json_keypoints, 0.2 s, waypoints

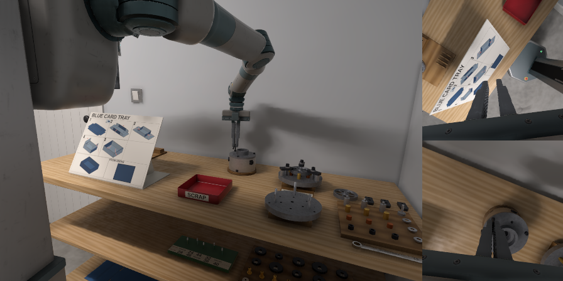R 767 -300 120, 0 0 -100, 5 -100 0, 4. L 464 123 391, 0 0 -100, -84 -54 0, 18. Base. Camera -370 -480 390, 94 25 -21, 26 -97 1
{"right": {"points": [767.0, -300.4, 240.2, 766.6, -288.1, 120.2, 767.8, -312.5, 120.2]}, "left": {"points": [464.7, 123.7, 510.7, 448.2, 112.9, 390.8, 480.5, 133.8, 390.6]}, "base": [0.0, 0.0, 0.000]}

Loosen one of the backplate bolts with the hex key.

{"right": {"points": [767.5, -303.3, 240.8, 762.4, -294.4, 120.8, 772.5, -311.6, 120.7]}, "left": {"points": [464.6, 124.2, 510.7, 448.2, 113.3, 390.8, 480.4, 134.3, 390.6]}, "base": [0.0, 0.1, 0.000]}
